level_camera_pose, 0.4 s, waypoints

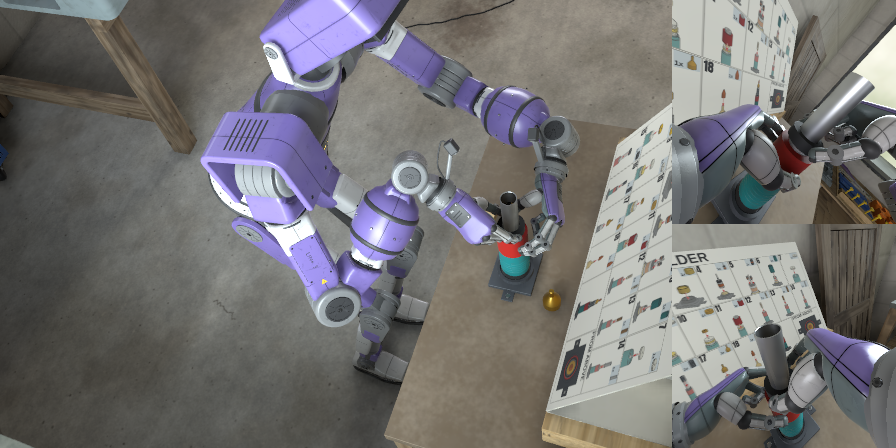R 15 1339 810, 62 76 20, 32 -1 -95, 30, tips 15 16 125, 15 76 126, 6 45 63, -10 43 56. L 23 1390 814, -81 34 -47, -50 1 87, 54, tips 15 -13 124, 24 -82 125, 6 -81 125, -10 -43 55. Base. Camera 1527, -20 82 53, 97 23 0
R504835452562576520532499405030t500500500i500500500m500500500r500500500 L506847454419534453450501587054t500500500i500500500m500500500r500500500 B500500500

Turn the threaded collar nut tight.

R504834452562576519531498405015t502510499i501490498 L506847454419534453450501587039t502476496i499511499m500511498r500501501 B500499500
